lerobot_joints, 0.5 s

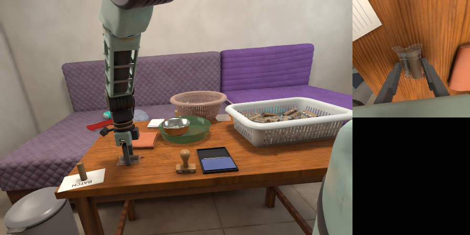R joints -43 82 -12 57 18 42 117, 578 410 3, 0 0 -100, 100 0 0, 43. Torso joints 138. Camera -1 241 359, 94 -2 -33, -4 -100 -8
{"j1.pos": -42.6, "j2.pos": 81.7, "j3.pos": -12.0, "j4.pos": 57.5, "j5.pos": 18.1, "j6.pos": 42.3, "j7.pos": 117.3, "grip.pos": 54, "t1.pos": 138.3}

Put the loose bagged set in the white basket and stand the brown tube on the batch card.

{"j1.pos": -42.1, "j2.pos": 70.4, "j3.pos": -11.7, "j4.pos": 67.0, "j5.pos": 16.0, "j6.pos": 44.2, "j7.pos": 110.9, "grip.pos": 41, "t1.pos": 138.3}
